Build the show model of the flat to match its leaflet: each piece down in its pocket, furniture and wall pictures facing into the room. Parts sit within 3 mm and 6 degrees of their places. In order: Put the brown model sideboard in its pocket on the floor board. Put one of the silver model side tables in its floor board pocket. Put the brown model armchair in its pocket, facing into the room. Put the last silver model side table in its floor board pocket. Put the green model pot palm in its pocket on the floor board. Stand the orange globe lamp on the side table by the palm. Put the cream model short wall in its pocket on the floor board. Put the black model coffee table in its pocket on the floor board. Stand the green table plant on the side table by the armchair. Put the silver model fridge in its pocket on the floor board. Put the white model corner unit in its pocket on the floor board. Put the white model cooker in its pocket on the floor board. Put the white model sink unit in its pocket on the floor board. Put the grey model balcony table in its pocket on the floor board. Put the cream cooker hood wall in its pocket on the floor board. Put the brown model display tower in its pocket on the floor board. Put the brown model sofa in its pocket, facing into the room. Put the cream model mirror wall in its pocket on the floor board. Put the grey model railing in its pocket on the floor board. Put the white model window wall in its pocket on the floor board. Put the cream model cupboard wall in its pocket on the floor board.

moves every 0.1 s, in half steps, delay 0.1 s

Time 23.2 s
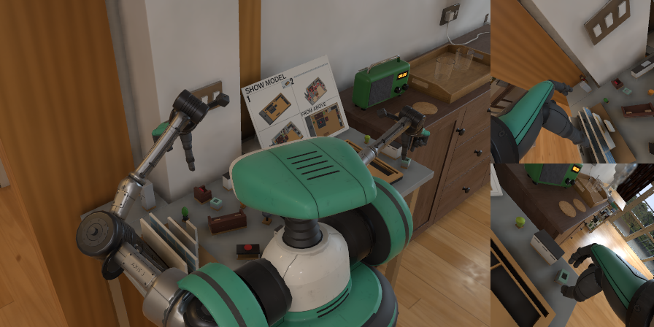C536 R637752610502600499554500584047t515516625i523579625m506578626r490541566l478539559e567716528 L453686515499600500563501422096t515512623i524395624m506394625r490460566l479461560e425682437

hold
R498500500
R500504500
R500520498
R498536496500500502500
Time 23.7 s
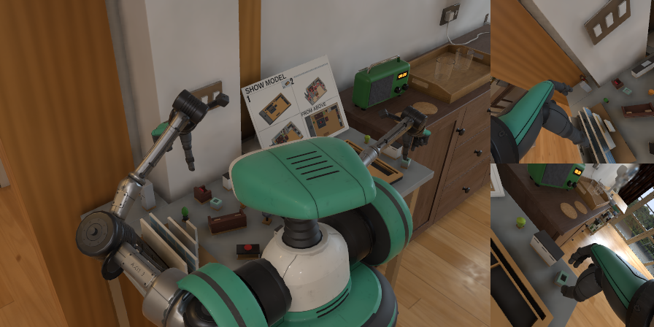C536 R638752610502600500552499585047t515516625i523579625m506578626r490541566l478539559e568716528 L453686515499600500563501422096t515512623i524395624m506394625r490460566l479461560e425682437

R496542498e496510496
R498536500
R500522500
R502508498
hold
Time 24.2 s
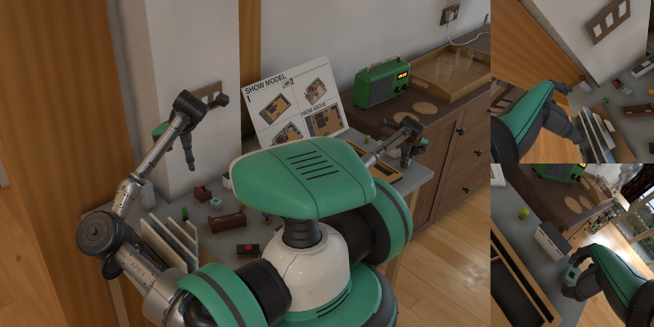C536 R637761610502600500552499585047t515516625i523579625m506578626r490541566l478539559e568718527 L453686515499600500563501422096t515512623i524395624m506394625r490460566l479461560e425682438

hold
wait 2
Rt500507500i500495500m500494500
hold
Rt500507500i500495500m500494500
Rt500505500i500495500m500494500
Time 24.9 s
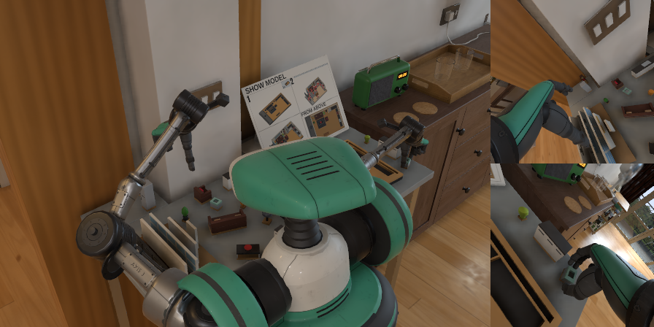C536 R637761610502600500552499585036t515522625i523574626m506572626r490541566l478539559e568718527 L453686515499600500563501422096t515512623i524395624m506394625r490460566l479461560e425682438

Rt500505500i500495500m500494500
Rt500505500i500495500m500494500
Rt500505500i500495500m500494500
Rt500500499i500495500m500499499
Rt500504499i500498500m500497499
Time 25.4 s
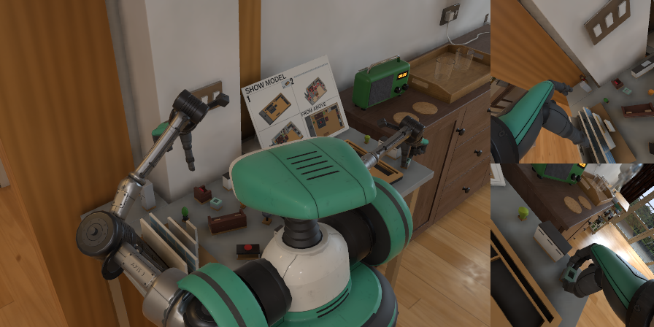C536 R637761610502600500552499585027t515525625i524568626m506567627r490541566l478539559e568718527 L453686515499600500563501422096t515512623i524395624m506394625r490460566l479461560e425682438

Rt501511497i500497499m500495498r500500499l501500499
Rt501517496i499496498m500492497r500500497l501500497
Rt501518496i499494498
Rt501516496m499491497r500500497
Rr500500497l500500498
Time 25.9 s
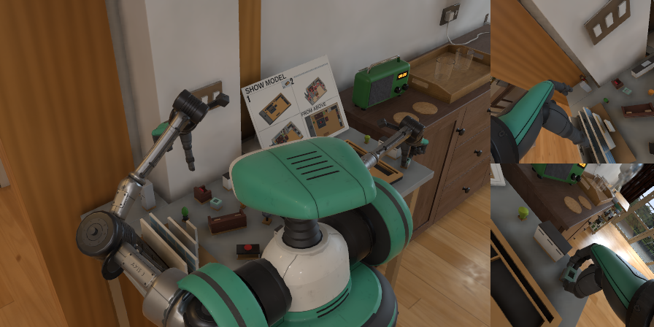C536 R637761610502600500552499585025t515527625i523568625m507567626r490541563l479540556e568718527 L453686515499600500563501422096t515512623i524395624m506394625r490460566l479461560e425682438

Rl500500498
Rr500500497l500501498
hold
R500486500r500501497l500501498
R500464500
R496436498502498500500
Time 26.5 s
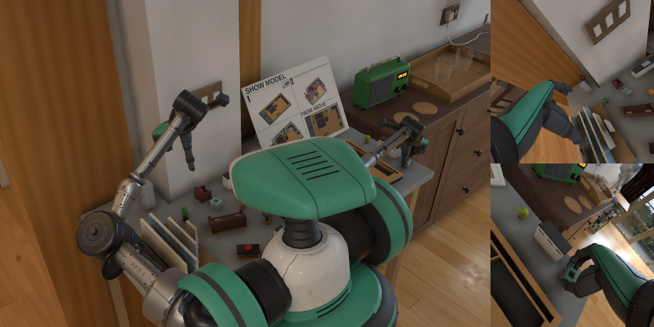C536 R637760610501600500552499585025t515527625i523568625m506567626r490541559l479541553e568718527 L453686515499600500563501422096t515512623i524395624m506394625r490460566l479461560e425682438

R486416497502494500500r500501498l500501498
R462418497504484502500
R432440498506470501500
R405472498506460503500
R396496499506456505500e437506491
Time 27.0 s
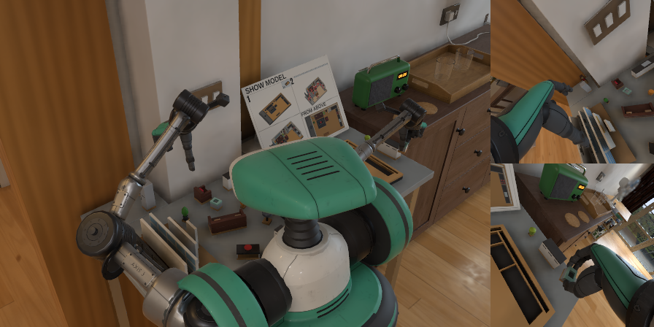C536 R630743609501600503543497590025t515527625i523568625m506567626r490542556l478542551e562714529 L453686515499600500563501422096t515512623i524395624m506394625r490460566l479461560e425682437

R393510497507456507500e441508489
R393516497509454507500e448510484
R393518497507454507500e454512484
R393518497507454509500e461510485
R393518497505454510500e465508487
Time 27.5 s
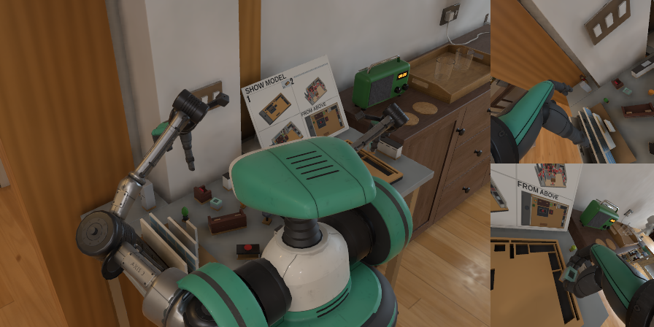C536 R600745609493599508502492600025t515527625i523568625m506567626r490542556l478542551e546717525 L453686515499600500563501422096t515512623i524395624m506394625r490460566l479461560e425683438

R394514499505454510500
R395516497503456510500
R395516497503456510500
R400514499503458510500
R410512500503462510500
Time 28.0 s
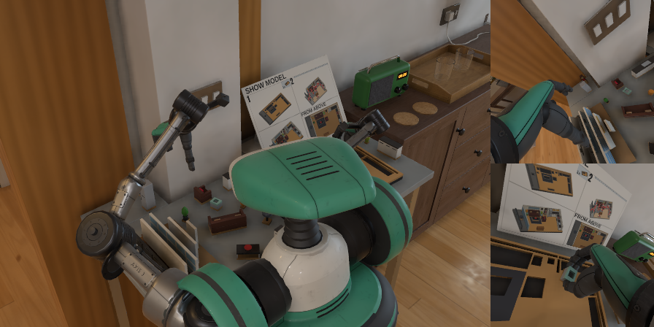C536 R575749608483598507467488594025t515527625i523568625m506567626r490542556l478542551e540718522 L453686515499600500563501422096t515512623i524395624m506394625r490460566l479461560e425682438

R428512498501468508500
R444508499501474506500e494492501
R464504499501484506500
R482500500
Rt500515496i499493498r499501500
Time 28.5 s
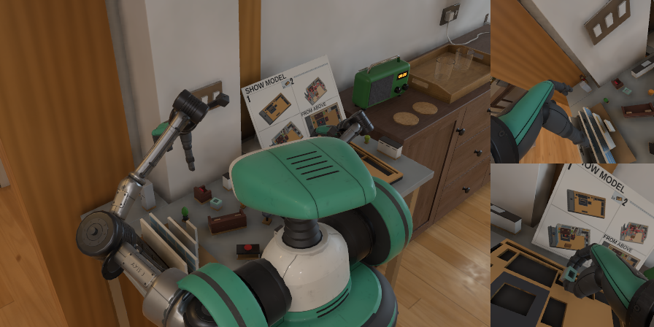C536 R557751608476597503445484582025t515527625i523568625m506567626r490542556l478542551e538717521 L453686515499600500563501422096t515512623i524395624m506394625r490460566l479461560e425682438

R500500500500500500500
hold
R502506500500498500500
R502516500
R502522500500496502500
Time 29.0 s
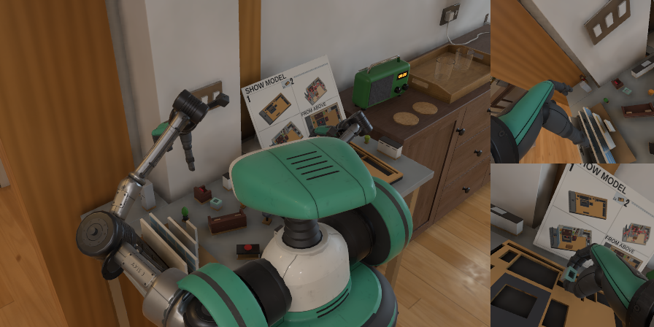C536 R556752608476597502444484582025t515527625i523567625m506567626r490543556l478542551e538717521 L453686515499600500563501422096t515512623i524395624m506394625r490460566l479461560e425682438

R502518500
R506510499
R512504497
R510502497499500494500
R500502498500500482500
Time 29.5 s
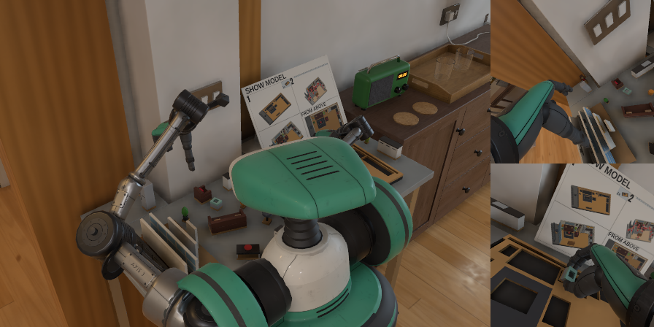C536 R558756608475597502443483580025t515527625i523567625m506567626r490543556l478542551e540719522 L453686515499600500563501422096t515512623i524395624m506394625r490460566l479461560e425682438

R492504499500500472500
R490504499497498470500
R492506499497498470500
R492508499498498474500
R494508499498500482500
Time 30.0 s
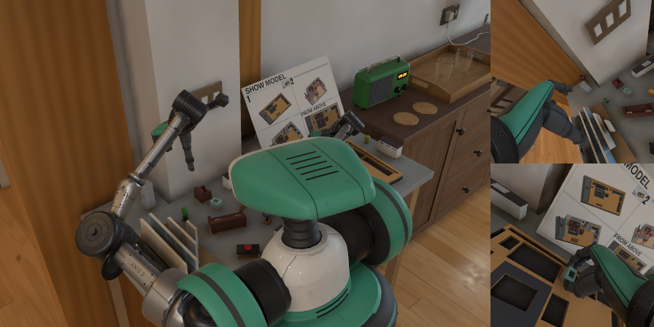C536 R556756608495600501440496580025t515527624i523568625m506567626r490543556l478542551e536721519 L453686515499600500563500422096t515512623i524395624m506394625r490460566l479461560e425682437

R496506500499500494500
R498504500
R500502500500500502500
hold
hold
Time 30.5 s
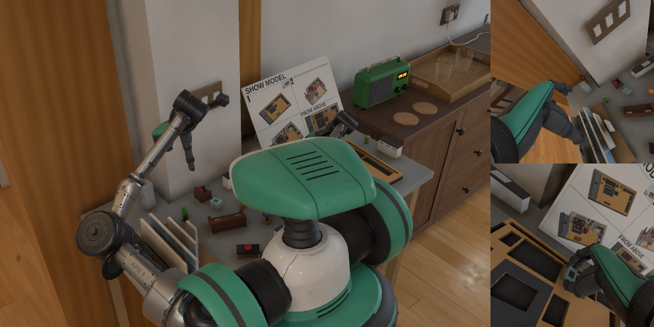C536 R556758608501600501439500580025t515527624i523568625m506567626r490543556l478542551e535722517 L453686515499600500563501422096t515512623i524395624m506394625r490460566l479461560e425682438

R500502500t500511497i500495499m500493497
Rt500504499i500498500m500498499
Rt500499500i500501500m500501500
R500498500t500499500i500502500m500502500
R500486500t500498500i500502500m500502500
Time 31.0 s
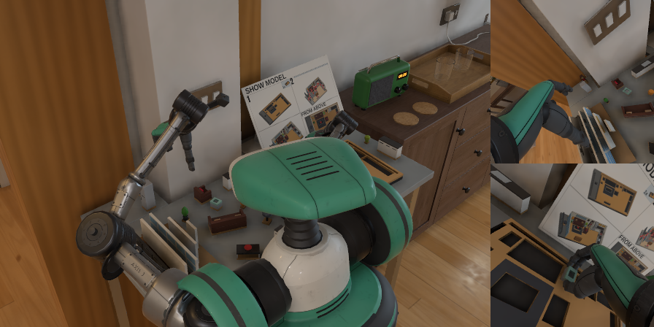C536 R555758608501600501440500580027t515526624i523568625m506568626r490543556l478542551e535722517 L453686515499600500563501422096t515512623i524395624m506394625r490460566l479461560e425682438

R500470500t500498500i500503500m500502500
R500454500t500494500i500505500m500506500r500499501l500499501e493478509
R500450500t500494500i500506500m500507500r500500503e493474509
R500466500i500503500m500505499r500499504l501498505
Rr500498507l501499504
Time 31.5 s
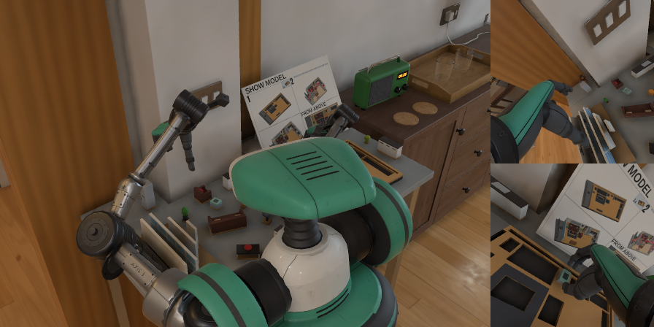C536 R555750608501600501440500580038t515521625i523574625m506574626r490542557l478541552e534719519 L453686515499600500563501422096t515512623i524395624m506394625r490460566l479461560e425683438

R502498500l500500504
Rr500499504l500499504
Rr500500502l501499504
Rr500500502
R487500493502494500500t500494500i500506500m500505500
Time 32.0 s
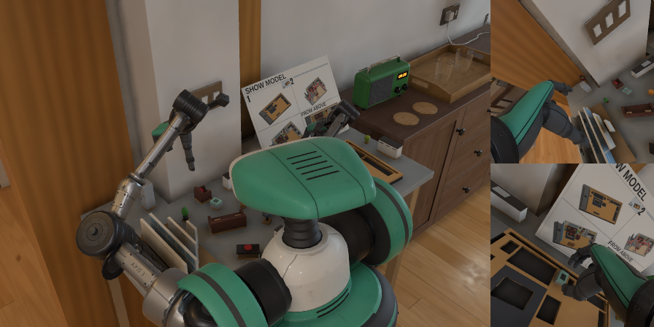C536 R555748608501600501440500580042t515518624i523575625m506576625r490540565l478539558e534718519 L453686515499600500563501422096t515512623i524395624m506394625r490460566l479461560e425682438

R465500485502484498500t500489500i500511500m500511500
R437500473504470496500t500489500i500511500
R415498465504460496500
R402498458506452495500e475526470
R398498457506450495500e491542469
